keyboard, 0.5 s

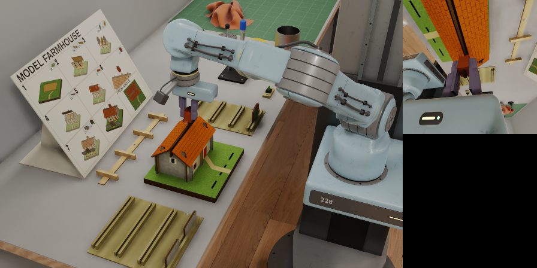R -40 695 1061, -1 100 -2, -92 0 39, 17. Base. Camera 838, 0 58 81, 100 0 0

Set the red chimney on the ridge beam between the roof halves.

> a1 f13 x17
